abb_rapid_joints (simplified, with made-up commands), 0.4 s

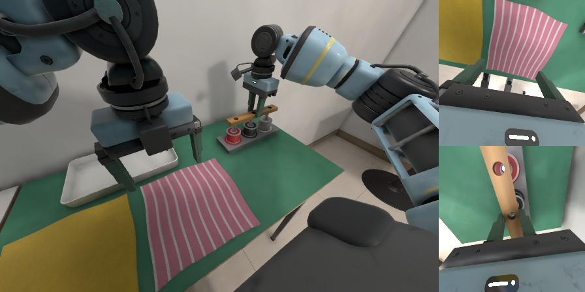R joints 135 56 -82 83 93 -105 -62, 578 -400 883, 0 1 -100, 100 -1 0, 31. L joints 149 6 -84 93 -68 96 -90, 429 -50 938, 0 0 -100, 0 -100 0, 110. Torso joints 238. Base. Camera 236 -43 1144, 63 -39 -67, -52 -85 0
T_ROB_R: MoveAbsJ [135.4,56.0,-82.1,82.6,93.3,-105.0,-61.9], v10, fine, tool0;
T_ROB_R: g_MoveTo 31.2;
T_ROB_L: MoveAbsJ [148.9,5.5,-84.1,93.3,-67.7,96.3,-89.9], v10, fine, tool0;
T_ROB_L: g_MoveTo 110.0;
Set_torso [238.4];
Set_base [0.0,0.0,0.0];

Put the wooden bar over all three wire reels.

T_ROB_R: MoveAbsJ [132.3,55.9,-82.3,82.6,91.8,-101.9,-62.3], v80, fine, tool0;
T_ROB_R: g_MoveTo 0.0;
Set_base [-0.1,0.0,0.0];
